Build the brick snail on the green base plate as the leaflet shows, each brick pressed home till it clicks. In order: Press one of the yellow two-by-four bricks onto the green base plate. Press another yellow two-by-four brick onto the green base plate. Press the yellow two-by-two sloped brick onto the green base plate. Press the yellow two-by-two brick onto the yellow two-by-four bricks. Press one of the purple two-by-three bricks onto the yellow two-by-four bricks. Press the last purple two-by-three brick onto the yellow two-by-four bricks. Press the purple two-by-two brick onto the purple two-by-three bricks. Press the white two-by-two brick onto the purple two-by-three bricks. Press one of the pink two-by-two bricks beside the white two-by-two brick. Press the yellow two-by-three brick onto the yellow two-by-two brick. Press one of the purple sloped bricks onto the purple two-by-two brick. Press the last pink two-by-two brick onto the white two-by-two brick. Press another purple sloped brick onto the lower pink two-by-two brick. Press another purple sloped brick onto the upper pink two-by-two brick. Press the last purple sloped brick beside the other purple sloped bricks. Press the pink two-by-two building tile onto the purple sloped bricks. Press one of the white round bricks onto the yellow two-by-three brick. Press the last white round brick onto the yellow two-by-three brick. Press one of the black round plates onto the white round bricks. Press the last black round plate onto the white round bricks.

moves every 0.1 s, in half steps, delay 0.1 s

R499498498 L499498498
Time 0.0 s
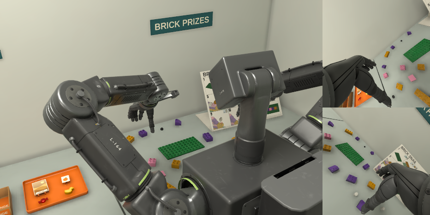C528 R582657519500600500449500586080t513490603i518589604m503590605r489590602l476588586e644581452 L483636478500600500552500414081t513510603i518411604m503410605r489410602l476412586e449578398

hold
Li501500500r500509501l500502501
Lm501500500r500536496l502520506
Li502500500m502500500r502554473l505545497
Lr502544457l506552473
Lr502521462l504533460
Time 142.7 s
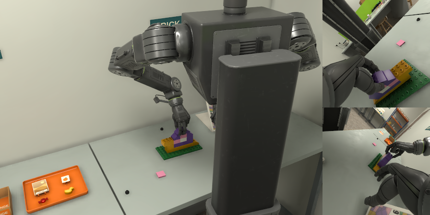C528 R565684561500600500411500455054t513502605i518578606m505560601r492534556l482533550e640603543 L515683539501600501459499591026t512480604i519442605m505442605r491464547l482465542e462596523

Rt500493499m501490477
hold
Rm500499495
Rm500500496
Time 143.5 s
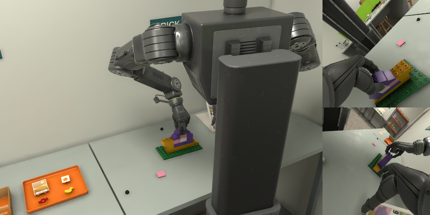C528 R565684561500600500411500455054t513493604i513582604m505536563r492534556l482533550e640603543 L515683539501600501459500591026t512481604i519442605m505442605r491464547l482465542e462596523

Rt500513488i500492490 L496502499t500501500i500498500m500498500
Rt500511487i500497494 L498484499t500501500i500498500m500498500
Rt500508498i500495498m500500499r500500499l500500499 L501458498t500502500i500497500m500498500e488470507
Rt500498501i500499499m500501500r499500500l501500500 L505424497502500499500t500508500i500492500m500492500r500501503l500502502e475450507
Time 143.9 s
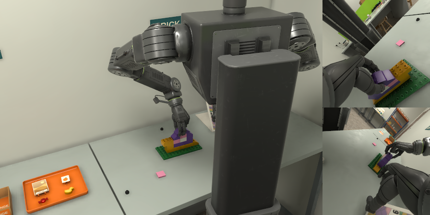C528 R565684561500600500411500455033t513507595i513570592m505536563r492534556l482533550e640603543 L514683539501600501459499591031t512483604i519440605m505440605r491464547l482465542e461596523

Rt500502498i500499499 L509396498507500496500t500512500i500487500m500487500l500502505e462434503
Rt501508495i501494498m500500499r500500499l500500499 L520382504507490492500t500510500i500490500m500490500r500502506l500501503e456436495
Rt500499498i500501500m500499500r501500500l499500500 L532384512503470484500t500505500r500500504l500499504e459450490
R489500488t500498499l500500501 L549400523496448480500r500500502l501500503
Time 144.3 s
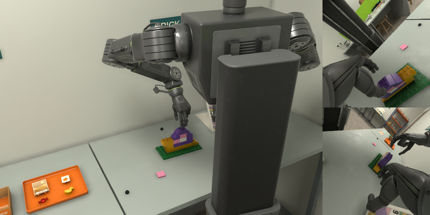C528 R565684561500600500411500455025t513513592i513565590m505537562r491534555l482533550e640603543 L516666540504600505457497590054t512494604i519428606m505428605r491466551l481467546e454584523

R473500473t499496499i499505501m500500501r500500501l500500501 L564422538494428479500i501500500r500500502l501501503
R448500451 L564450557494418486500l501501502
R426498432t500500499 L550480578498410493500r500500502e502502501
R412494417 L524506595498408499500e507504504
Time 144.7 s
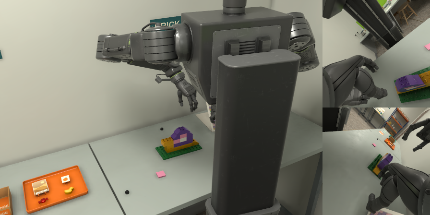C528 R561684557500600500411500455031t513509591i513569591m505536563r492534556l482533551e639604543 L525654545511599505430504572055t512495604i520427606m505428605r491466554l482467549e451582522

R404490409500502500500 L500522604495406503500r500500501e508502507
R401486406 L481530607493406504500
R399484405 L466530607488406505500
R399482405499502502500 L462534599488410505500
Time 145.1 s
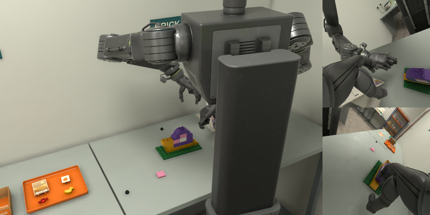C528 R544682542501600500411501455031t513509591i513569591m505537563r492534556l482533551e629610545 L526657564505600506402504521055t512495604i520427606m505428605r491466555l482467550e453583523

R399482405 L460542590489414507500e521500515
R399482405499504502500 L469550570491424508500
R401484406 L479554548496438505500
R401490406500504500500 L488546526499456502500
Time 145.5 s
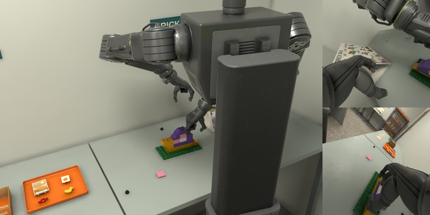C528 R527680526500600500410500456031t513509591i513569591m505537563r492534556l482533551e617617543 L520664578500600500403500474055t512495604i520427606m505428605r491466555l482467550e456583525

R401498406
R401512406502502501500
R403526406
R411548415501502502500
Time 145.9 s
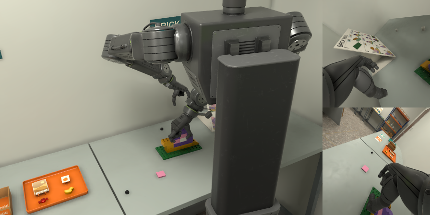C528 R511680511501600500409501458031t513509591i513569591m505537563r492534556l482533551e600625536 L519668580500600500408500461055t512495604i520427606m505428605r491466555l482467550e457584526

R422572425 L501500498
R437588437500502500500
R450590450500502500500
R463582464
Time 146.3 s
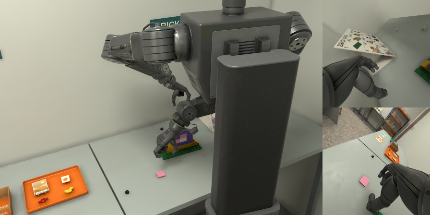C528 R499690500500600500409500459031t513509591i513569591m505537563r492534556l482533551e590630528 L519668580500600500408500461055t512495604i520427606m505428605r491466555l482467550e457584526

R476570474e462516451
R486550483e477514458
R494528492e492510472
Re497504489
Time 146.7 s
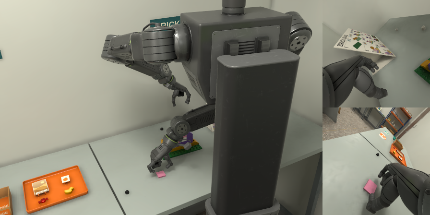C528 R493703495501600500409500459031t513509591i513569591m505537563r492534556l482533551e582633518 L519669580500600500408500461055t512495604i520427606m505428605r491466555l482467550e457584526

hold
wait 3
R502500499
R504500499 L507500498
hold
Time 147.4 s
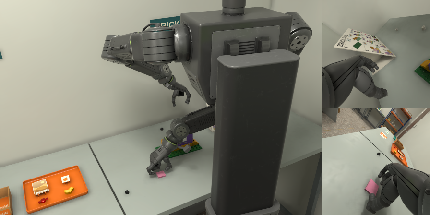C528 R493704494500600500409500459031t513509591i513569591m505537563r492534556l482533551e582633517 L519668580500600500408500461055t512495604i520427606m505428605r491466555l482467550e457584526

hold
hold
hold
R504506501499506502500t500502500i500497500
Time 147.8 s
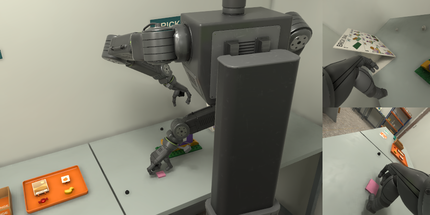C528 R494704495500600500409500459031t513509591i513569591m505537563r492534556l482533551e582633517 L519669580500600500408500461055t512495604i520427606m505428605r491466555l482467550e457584526

R503512503499510502500t501505499i501495500
R503518503
R502520501t501505500i501495500
R502516499502502501500i500495500
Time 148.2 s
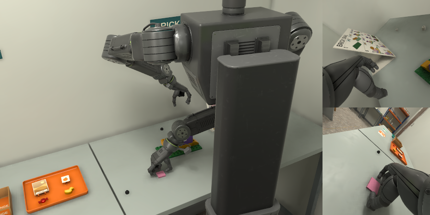C528 R494706495500600500407500463023t514514590i514564591m505537563r492534556l482533551e582634516 L519669580500600500408500461055t512495604i520427606m505428605r491466555l482467550e457584526

R502512499t500503500i500495500
R501506498t500502500i500495500
R502506499i501496500
R502508499t500502501i500496501
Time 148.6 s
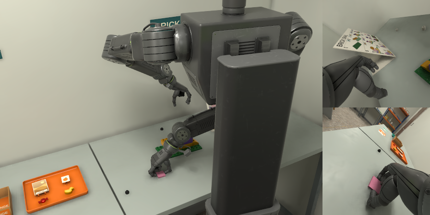C528 R493707495499600500407499464018t514517590i514559591m505537563r492534556l482533551e582634515 L519669580500600501408500461055t512495604i520427606m505428605r491466555l482467550e457584526

Rt499500500i500499500
R504510499t500503499i500497499m500500498r500500498l501500498
R504512499t500507499i501494498m500500497 L501498498
Ri501493498r500500497
Rt501507500i501492499m500500497l501500498
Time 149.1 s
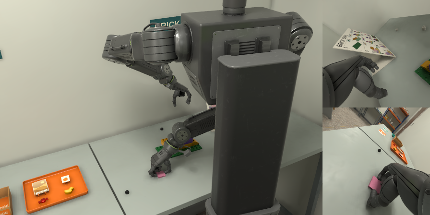C528 R493708495499600500407499464017t514518589i514559590m505537561r492534554l482533549e582634515 L519669580500600500408500461055t512495604i520427606m505428605r491466555l482467550e457584526

Rt501507499r500500498
R502508499m500500497r500500498l500500498
R504488501
R505462504m500500497r500500498l500500498
R509428511
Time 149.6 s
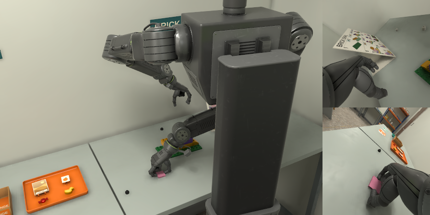C528 R494707495500600500407500463016t514519590i514559591m505537557r492534551l482533546e583634516 L519669580500600500408500461055t512495604i520427606m505428605r491466555l482467550e457584526

R515402521502498501500i501491497m501500498r500500498l500501498
R525394541502498499500m501500498r500500498
R536398561
R545410580
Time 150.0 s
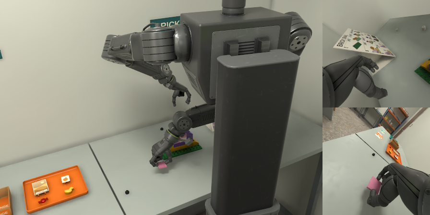C528 R495694498499600501407500463016t514519591i514558591m506537554r492534549l482534545e588633521 L519669580500600501408500461055t512495604i520427606m505428605r491466555l482467550e457584526

R550422592500498500500m500501499r500501499l500501499
R551436601498496501500
R554448606
R557462611
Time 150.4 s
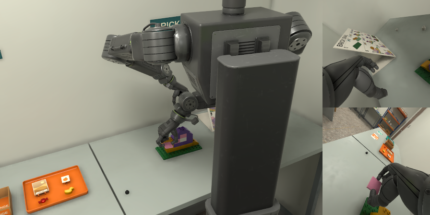C528 R503681513499600502407500462016t515519591i514558591m506537553r492534548l482535544e597628532 L519669580500600500408500461055t512495604i520427606m505428605r491466555l482467550e457584526

R559474609498498499500t499507497r499501499l500500499
R558488601e547456545
R551500586
R541512564500498500500
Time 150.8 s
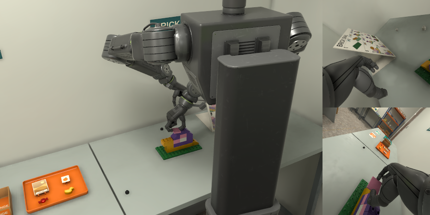C528 R512676531499600500408499461016t514519591i514558592m506538553r491535547l482535543e606621541 L519669580500600500408500461055t512495604i520427606m505428605r491466555l482467550e457584526

R529520544
R518518524
R507510511
hold
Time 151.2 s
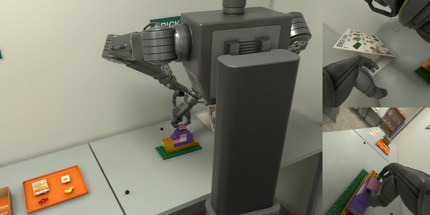C528 R517678540499600500408499460016t514519591i514558592m506538553r491535547l482535543e610618544 L519669580500600500408500461055t512495604i520427606m505428605r491466555l482467550e457584526

hold
hold
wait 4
R496502499497504491500
R493504502495506482500
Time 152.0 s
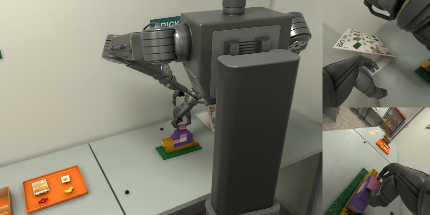C528 R518679541500600500408500460016t514519591i514558592m506538553r491535547l482535543e609618544 L519669580500600500408500461055t512495604i520427606m505428605r491466555l482467550e457584526

R495506503
R499508502
R501508498499500496500
R499506498
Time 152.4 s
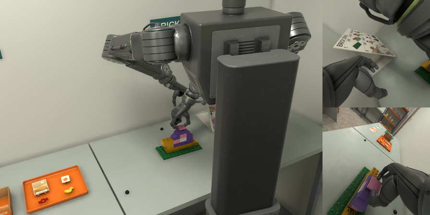C528 R517680541507600498408506462016t514519591i514558592m506538553r491535547l482535543e606617544 L519669580500600500408500461055t512495604i520427606m505428605r491466555l482467550e457584526

R497508497
hold
R496506499
R498506501
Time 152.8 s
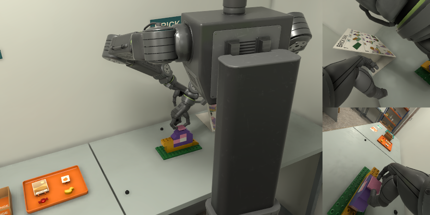C528 R517680541508600498408507462016t514519590i514559592m506538553r491535547l482535543e605617544 L519669580500600501408500461055t512495604i520427606m505428605r491466555l482467550e457584526

R501506502
R506506502
R507506498
R506506495
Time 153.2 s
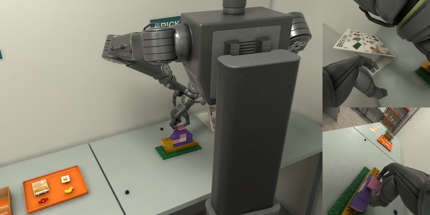C528 R516680542508600498408507462016t514519590i514559592m506538553r491535547l482535543e605617545 L519669580500600501408500461055t512495604i520427606m505428605r491466555l482467550e457584526

R504506493
R502508494
hold
R499508498
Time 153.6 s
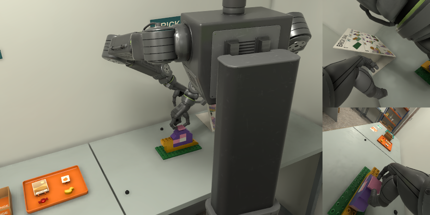C528 R517680541508600498408506462016t513519590i514559592m506538553r491535547l482535543e605618544 L519669580500600500408500461055t512495604i520427606m505428605r491466555l482467550e457584526

R501512498
R502516499
Rt501505499i502490496r500501500
R502514499
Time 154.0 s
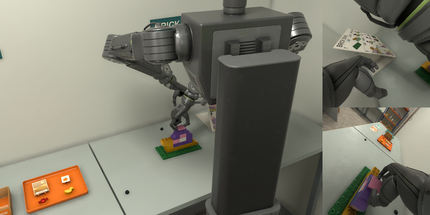C528 R517681541508600498408507462016t514519590i514558591m506538553r491535547l482535543e604618544 L519669580500600501408500461055t512495604i520427606m505428605r491466555l482467550e457584526

hold
hold
R503500497
R501496496
R499492498
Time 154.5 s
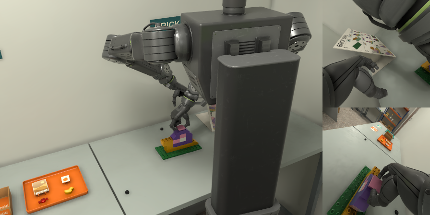C528 R516682541508600498408506462016t514519590i515558590m506538553r491536547l482535543e605618544 L519669580500600501408500461055t512495604i520427606m505428605r491466555l482467550e457584526

R499492498
hold
hold
hold
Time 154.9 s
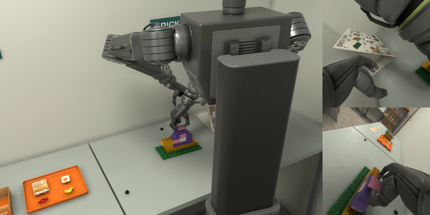C528 R516681541508600497408507462016t514519591i515558591m506538553r491536547l482535543e604618544 L519669580500600500408500461055t512495604i520427606m505428605r491466555l482467550e457584526

hold
R509492498508502500500
R513488500513504500500
R515498500513504500500
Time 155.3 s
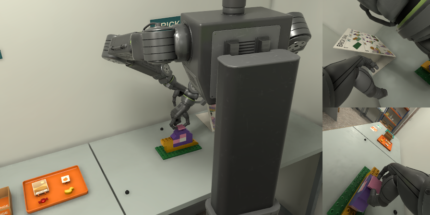C528 R517680542508600499407507463016t514519591i515558591m506538553r491536547l482535543e605618544 L519669580500600500408500461055t512495604i520427606m505428605r491466555l482467550e457584526

R508514500508502500500
R505518497
hold
R501504498
